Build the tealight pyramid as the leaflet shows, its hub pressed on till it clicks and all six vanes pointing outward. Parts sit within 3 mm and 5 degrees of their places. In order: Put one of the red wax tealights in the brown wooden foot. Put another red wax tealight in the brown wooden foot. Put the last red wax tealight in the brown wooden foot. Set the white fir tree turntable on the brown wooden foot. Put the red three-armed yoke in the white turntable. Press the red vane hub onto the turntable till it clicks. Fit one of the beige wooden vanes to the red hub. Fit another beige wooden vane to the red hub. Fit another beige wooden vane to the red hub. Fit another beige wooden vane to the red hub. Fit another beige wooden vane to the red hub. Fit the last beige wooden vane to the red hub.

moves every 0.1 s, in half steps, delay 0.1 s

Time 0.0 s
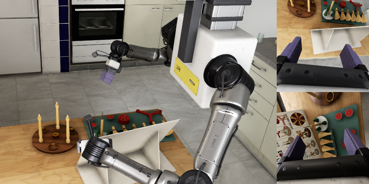C530 R473709627467583455478539589094e561690680 L475706500488555583598495518094e556685429

hold
R500486500 L500486500
R500464500 L500464500
R498446500 L500446500
R498440500 L500442500
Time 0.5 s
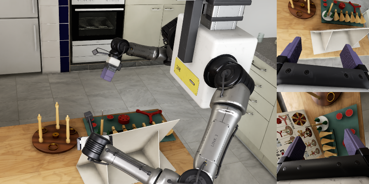C530 R473704627467583455478539589094e560689681 L475701499488555583598495518094e555683429

R500450500 L500448500
R500464500 L500462500
R502480500 L500478500
hold
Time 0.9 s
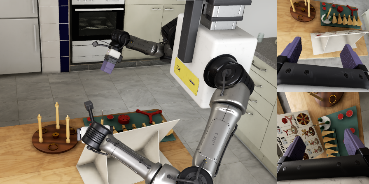C530 R473694627467583455478539589094e555686684 L475692499488555583598495518094e554680427

R500498500
hold
hold
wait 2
B500497503
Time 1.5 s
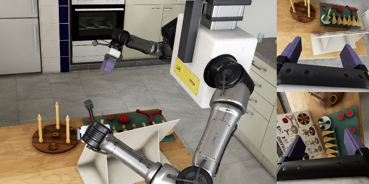C530 R473694627467583455478539589094e555686684 L475691500488555583598495518094e553679426

B500492507
B500486513
B500480518
R500500500 B499475523
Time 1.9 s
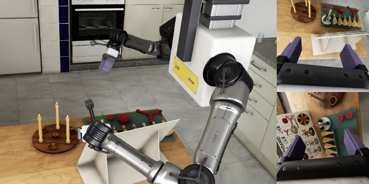C530 R470694628468583454475539589094e551686686 L475691501485555583598495520094e555679429

B499469528
B499464532
B497458536
B495453540
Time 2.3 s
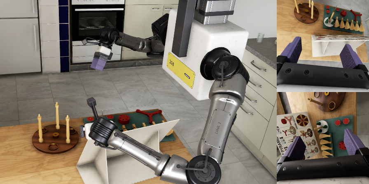C530 R460694631472583452468539586094e537686696 L476691505478555581596495529094e561679439

B493449545
B491445548
B489441551
B486437553
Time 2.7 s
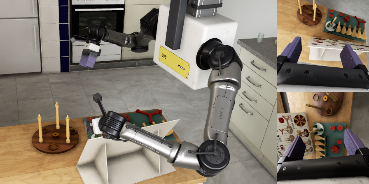C530 R446694637479583449457539581094e514686710 L479691514468555577591495541094e571679459

B482435556
B479433558
B476431559
B471431560
